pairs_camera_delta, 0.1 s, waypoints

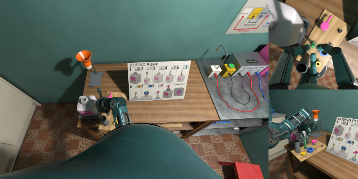R -186 114 826, -16 24 96, 98 15 13, 23, tips 0 -20 152, 17 10 152, -17 10 152. Base. Head 8 58. Camera 878, 0 -53 -85

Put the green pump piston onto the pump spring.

position x=-4 y=+15 z=+34 rotation rx=-0.4 ry=+0.1 rz=-0.6 grip=-1 thumb thumb_x=+0 thumb_y=+0 thumb_z=+0 index index_x=+0 index_y=+0 index_z=-1 middle middle_x=+0 middle_y=+0 middle_z=-1 | head pan=+0.5 tilt=-0.8
